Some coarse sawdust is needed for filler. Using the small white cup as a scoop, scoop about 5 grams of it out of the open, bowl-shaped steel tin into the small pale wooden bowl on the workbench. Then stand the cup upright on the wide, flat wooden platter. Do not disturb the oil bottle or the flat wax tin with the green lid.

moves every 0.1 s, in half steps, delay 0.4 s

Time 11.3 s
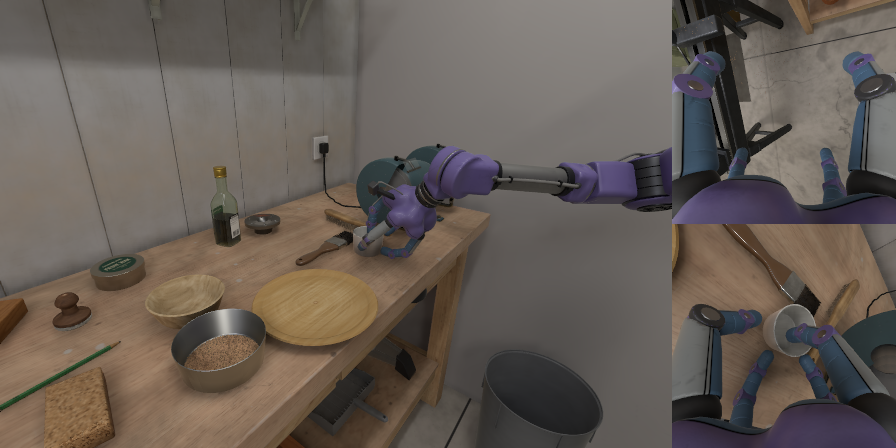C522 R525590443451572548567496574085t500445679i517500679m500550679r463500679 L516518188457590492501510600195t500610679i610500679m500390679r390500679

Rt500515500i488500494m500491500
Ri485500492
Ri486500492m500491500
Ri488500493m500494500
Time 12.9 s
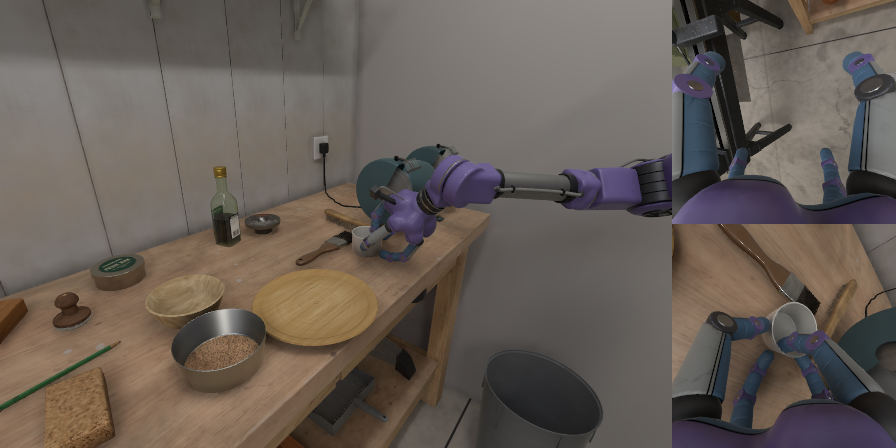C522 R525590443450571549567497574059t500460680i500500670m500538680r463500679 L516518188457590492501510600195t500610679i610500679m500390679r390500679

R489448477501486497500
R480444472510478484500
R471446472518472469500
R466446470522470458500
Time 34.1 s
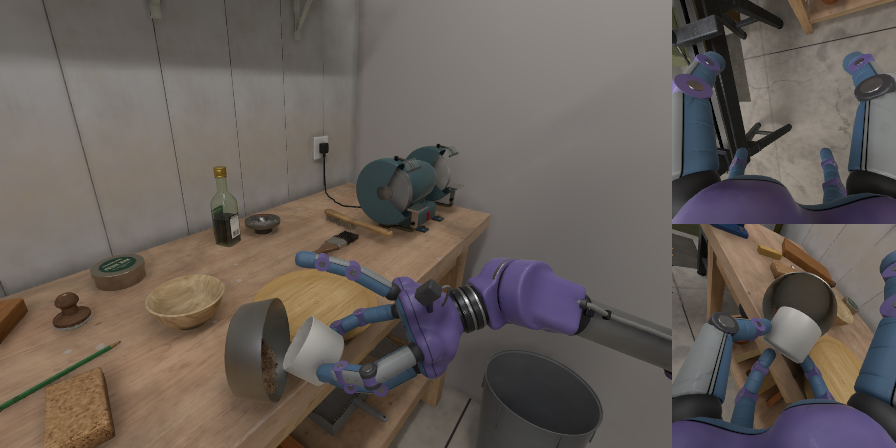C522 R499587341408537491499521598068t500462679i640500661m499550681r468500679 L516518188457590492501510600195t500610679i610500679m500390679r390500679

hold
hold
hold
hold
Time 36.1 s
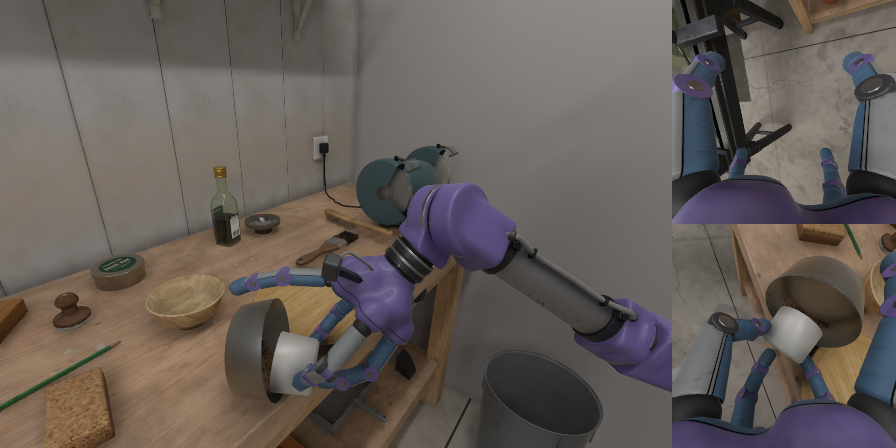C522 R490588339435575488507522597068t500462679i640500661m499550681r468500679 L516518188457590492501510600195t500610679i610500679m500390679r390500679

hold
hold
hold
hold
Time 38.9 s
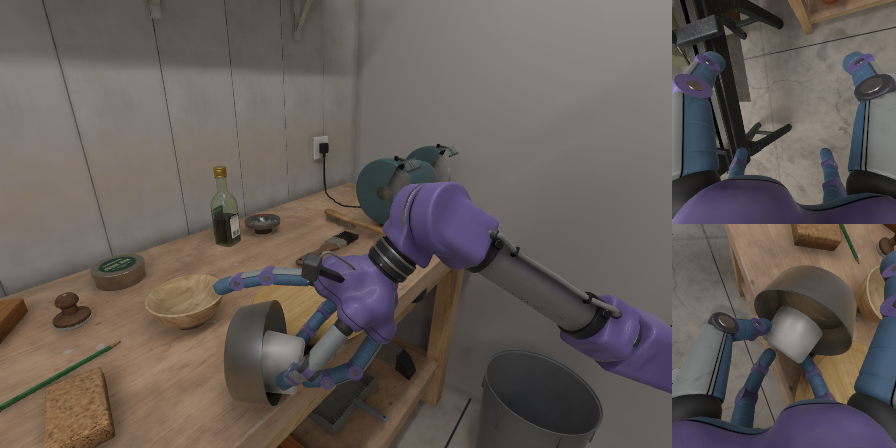C522 R486588339435575488507521597068t500462679i640500661m500550681r468500679 L516518188457590492501510600195t500610679i610500679m500390679r390500679

hold
hold
hold
hold
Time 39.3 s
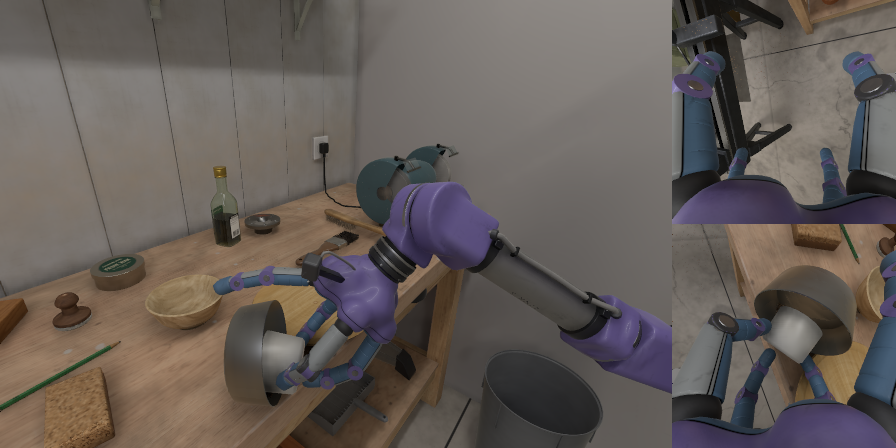C522 R486588339435575488507521597068t500462679i640500661m500550681r468500679 L516518188457590492501510600195t500610679i610500679m500390679r390500679

hold
hold
hold
hold
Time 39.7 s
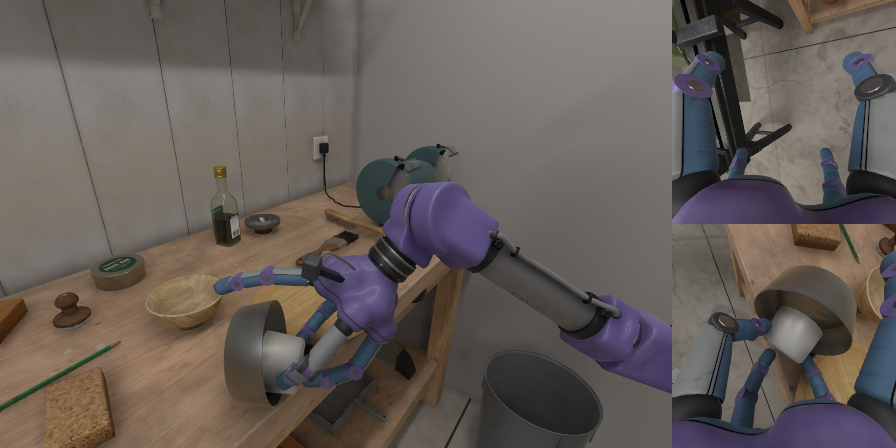C522 R486588339435575488507521597068t500462679i640500661m500550681r468500679 L516518188457590492501510600195t500610679i610500679m500390679r390500679

hold
hold
hold
hold
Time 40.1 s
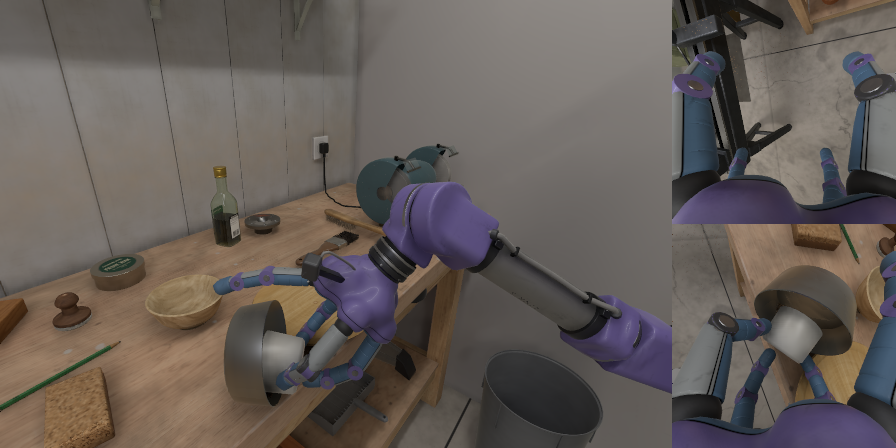C522 R486588339435575488507521597068t500462679i640500661m500550681r468500679 L516518188457590492501510600195t500610679i610500679m500390679r390500679

hold
hold
R486498498501498493500
R474496497499496489500
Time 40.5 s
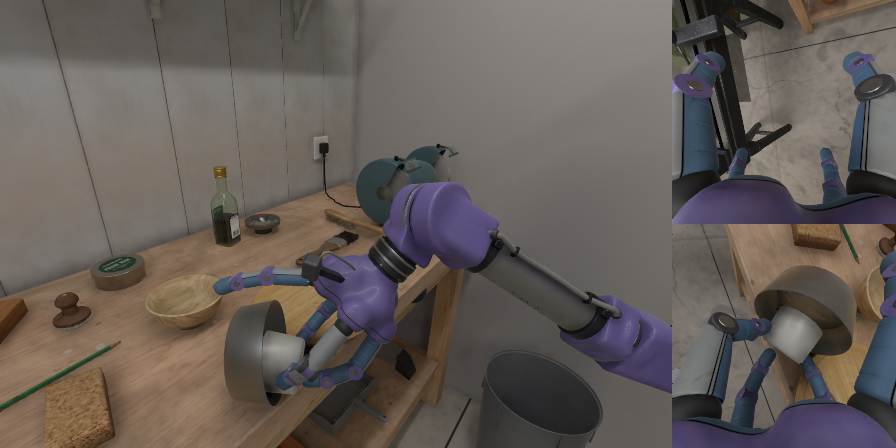C522 R486588339435575488507521597068t500462679i640500661m500550681r468500679 L516518188457590492501510600195t500610679i610500679m500390679r390500679

R475498499499496498500
R487504500501498511500
R497506499500500524500
R504506500500500533500
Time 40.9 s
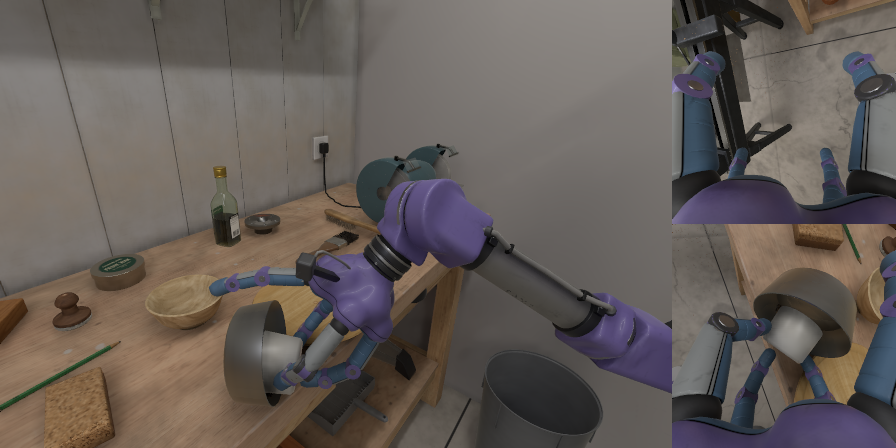C522 R484588339437577488506521598068t500462679i640500661m500550681r468500679 L516518188457590492501510600195t500610679i610500679m500390679r390500679

R510504502502500537500
R512504501502500537500
R509502500500500538500
R509498500500500538500
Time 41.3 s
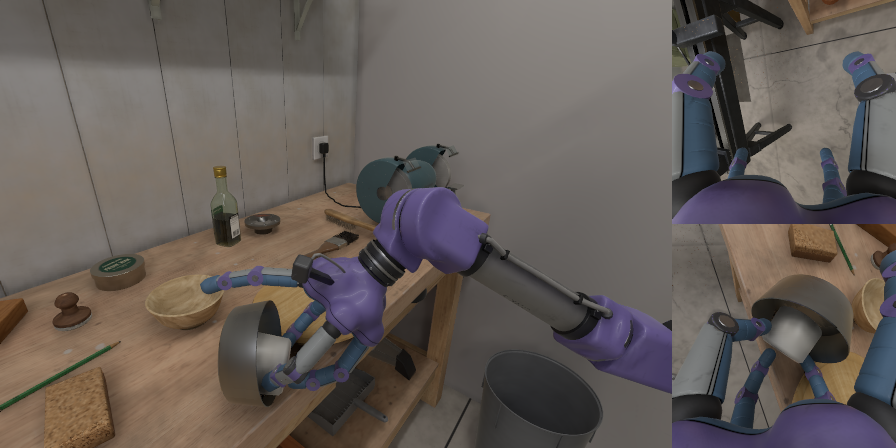C522 R482588339430570487503522598068t500462679i640500661m500550681r468500679 L516518188457590492501510600195t500610679i610500679m500390679r390500679

R506492499500500538500
R508488498500500538500
R521486499502500537500
R533486500502500532500
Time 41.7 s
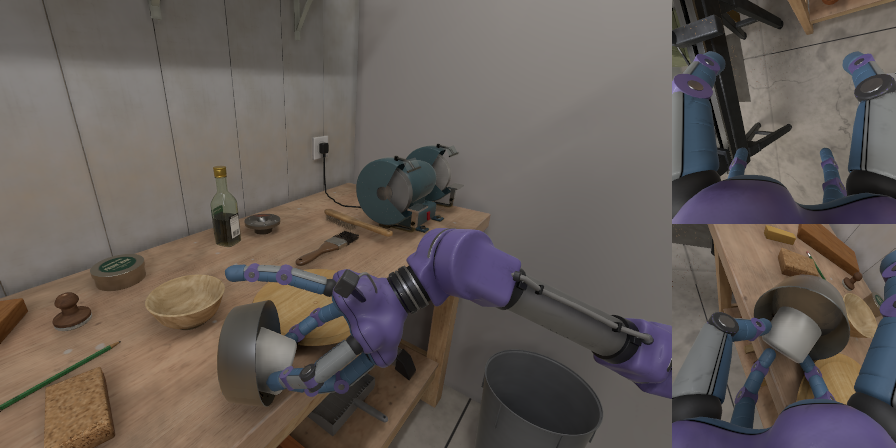C522 R483588339412547487496520598068t500462679i640500661m499550681r468500679 L516518188457590492501510600195t500610679i610500679m500390679r390500679

R531494501499500507500
R521504501497500479500
R513508500497500466500
R512508501496498464500
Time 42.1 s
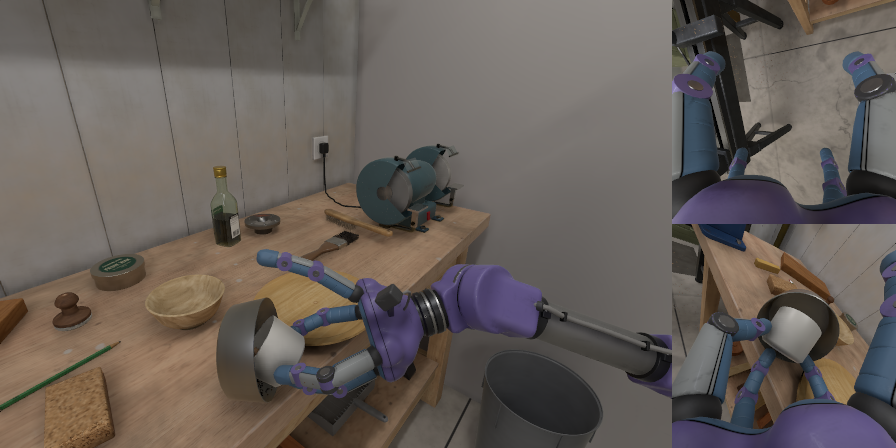C522 R487584339404523488491518598068t500462679i640500661m499550681r468500679 L516518188457590492501510600195t500610679i610500679m500390679r390500679

R510508502496498464500
R509508500498498463500
R506506499497500461500
R504504500497500466500
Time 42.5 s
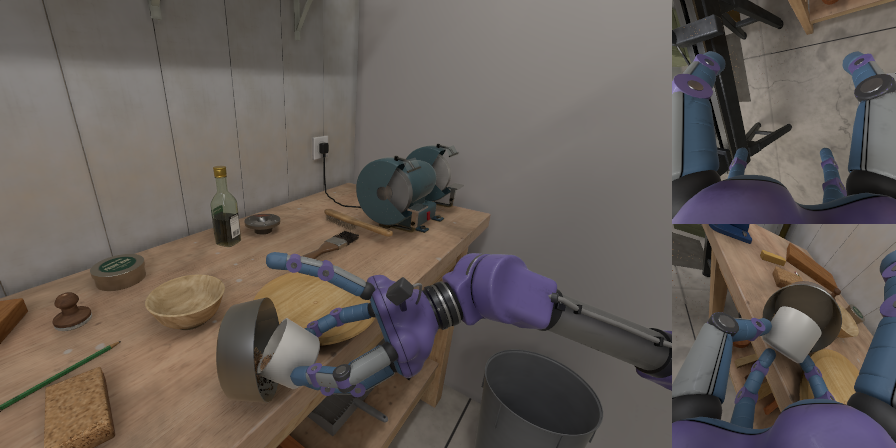C522 R491586339408538487494521598068t500462679i640500661m499550681r468500679 L516518188457590492501510600195t500610679i610500679m500390679r390500679

R503504501499500479500
hold
hold
hold
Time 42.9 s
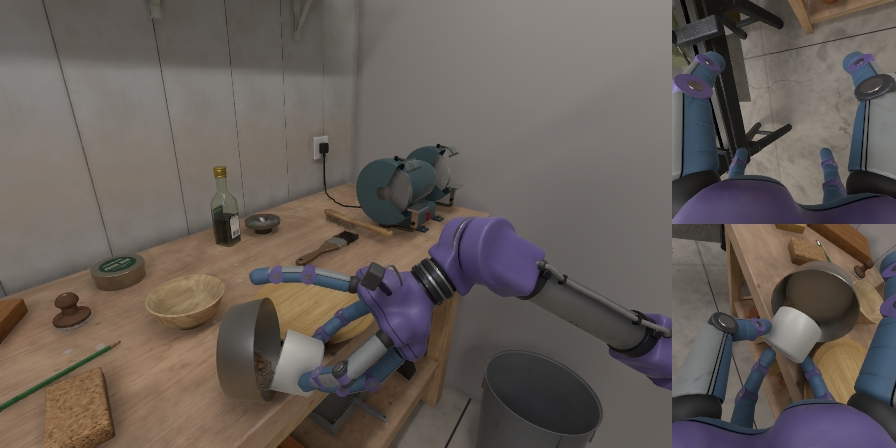C522 R493588339423562485500524597068t500462679i640500661m499550681r468500679 L516518188457590492501510600195t500610679i610500679m500390679r390500679

hold
R500498500
hold
hold
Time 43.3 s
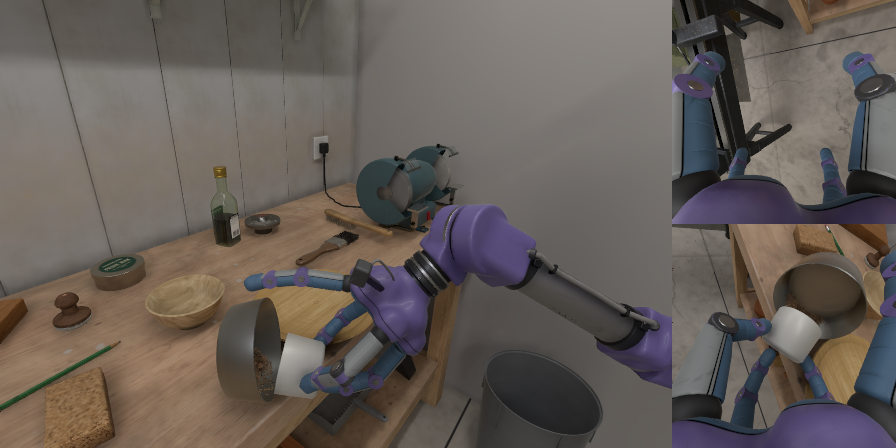C522 R493589339426565485501524597068t500462679i640500661m499550681r468500679 L516518188457590492501510600195t500610679i610500679m500390679r390500679

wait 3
R491498504504496494500
R481498507507494486500
R477496507507496481500
R479496501506498480500
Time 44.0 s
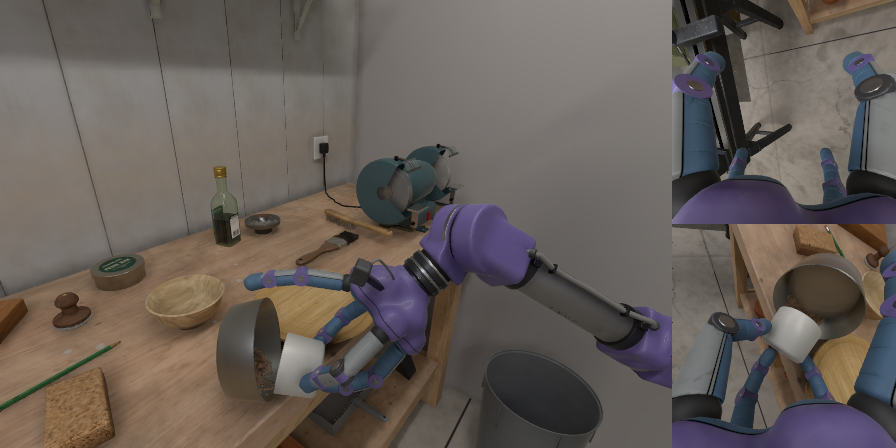C522 R493589339426565485501524597068t500462679i640500661m499550681r468500679 L516518188457590492501510600195t500610679i610500679m500390679r390500679

R477496498507500486500
R472498498
R472500498
R471500500
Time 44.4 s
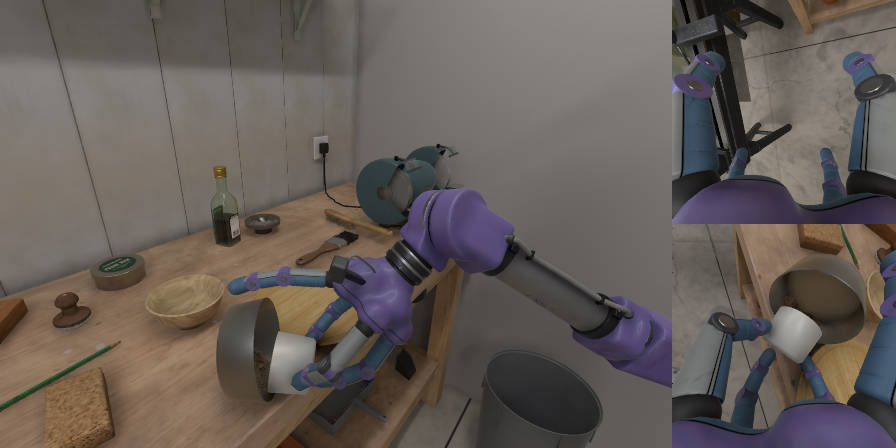C522 R490588340435574485501520598068t500462679i640500661m499550681r468500679 L516518188457590492501510600195t500610679i610500679m500390679r390500679

R474500501
R476502500501500502500
R482502500502500510500
R489504501501500520500
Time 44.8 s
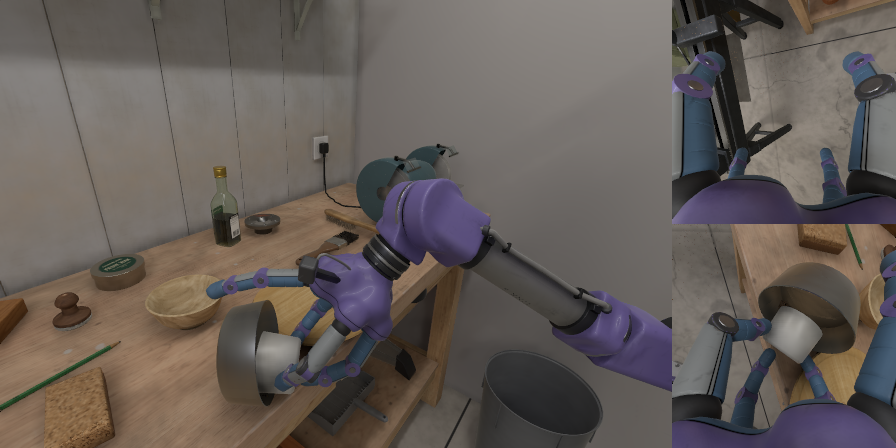C522 R484588340437576487501518598068t500462679i640500661m499550681r468500679 L516518188457590492501510600195t500610679i610500679m500390679r390500679

R500506500499500527500
R504506500498500534500
R509506500500500538500
R511504499500500538500
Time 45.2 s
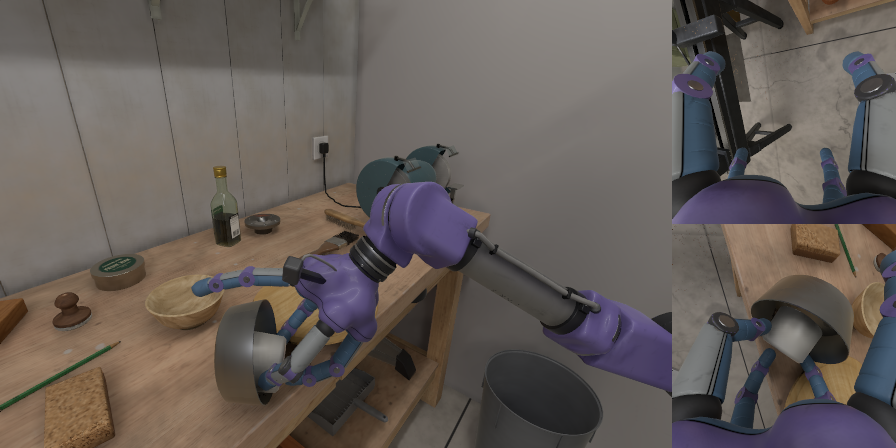C522 R479588340432572487500518598068t500462679i640500661m500550681r468500679 L516518188457590492501510600195t500610679i610500679m500390679r390500679

R509498500500500538500
R507492501498500538500
R507486501498500538500
R509484500499500536500
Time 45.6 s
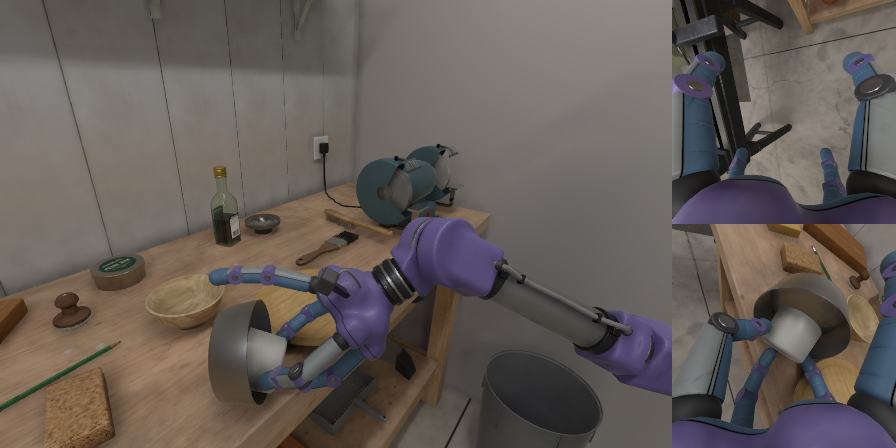C522 R480589340416553487496517598068t500462679i640500661m499550681r468500679 L516518188457590492501510600195t500610679i610500679m500390679r390500679

R521482499499500536500
R533484500499502531500
R532498502499500507500
R522512500499498480500
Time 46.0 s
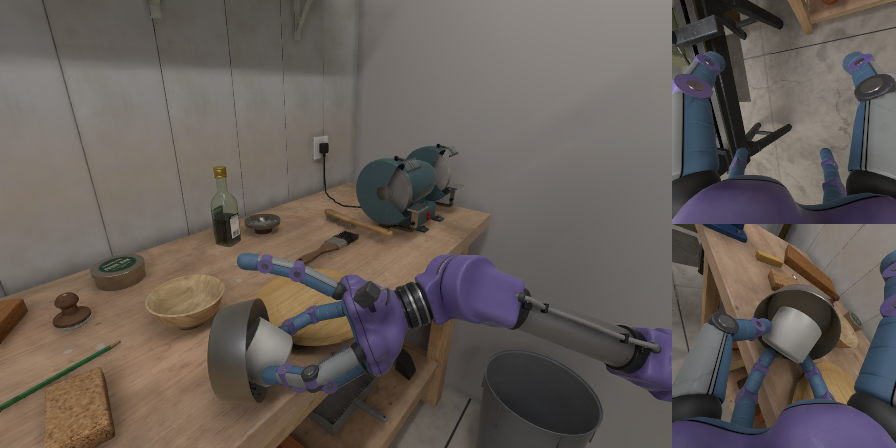C522 R481585340405528487491516598068t500462679i640500661m499550681r468500679 L516518188457590492501510600195t500610679i610500679m500390679r390500679

R513514500498498468500
R512514501498500463500
R510512502498500463500
R510508502498498463500
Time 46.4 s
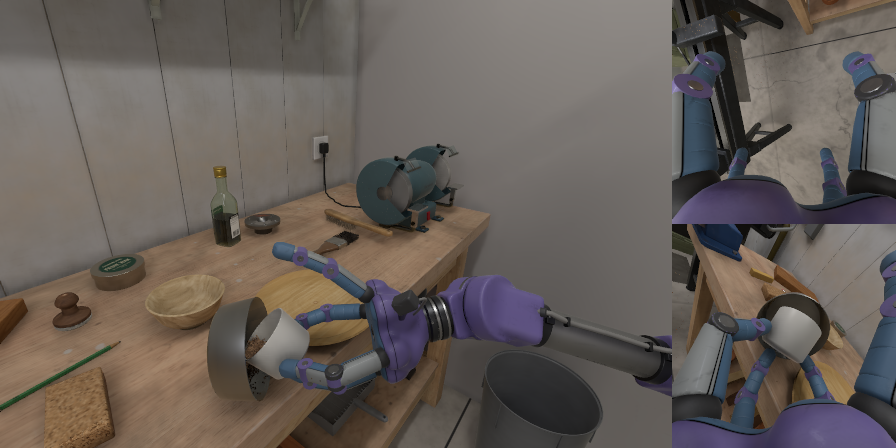C522 R487584340404523486490516598068t500462679i640500661m499550681r468500679 L516518188457590492501510600195t500610679i610500679m500390679r390500679

R507506501498498463500
R505504502499500465500
R503502501500500476500
hold
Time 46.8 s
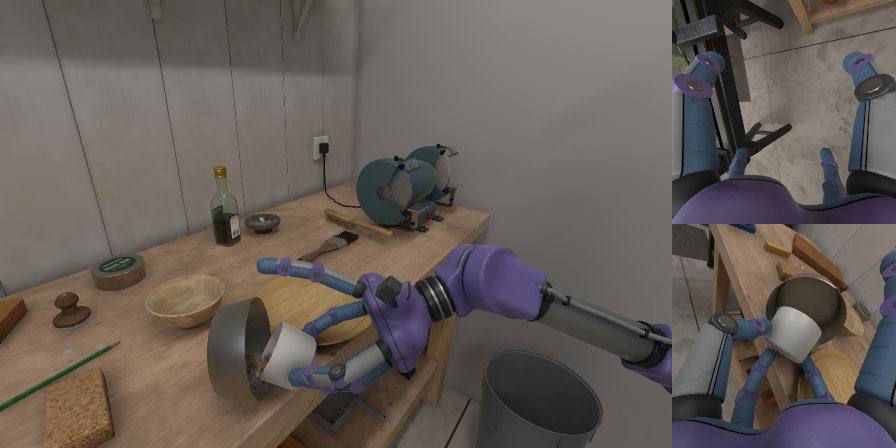C522 R490588340413547485494520598068t500462679i640500661m499550681r468500679 L516518188457590492501510600195t500610679i610500679m500390679r390500679

hold
hold
hold
hold
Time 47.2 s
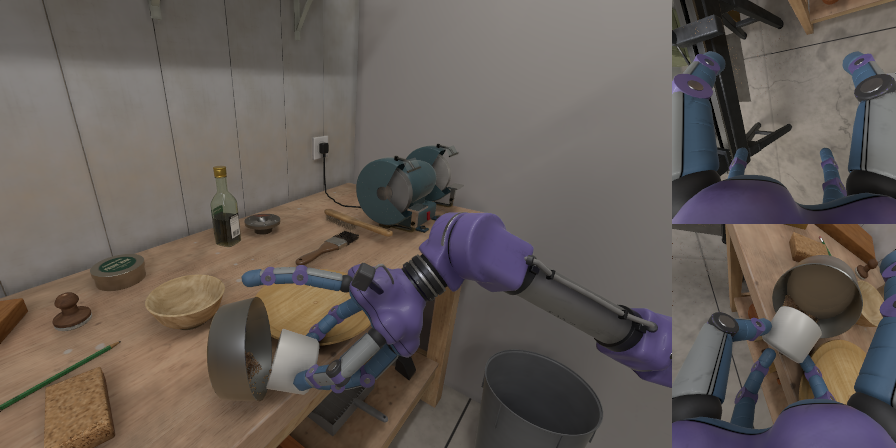C522 R491589340422561485497521598068t500462679i640500661m499550681r468500679 L516518188457590492501510600195t500610679i610500679m500390679r390500679

hold
hold
hold
hold
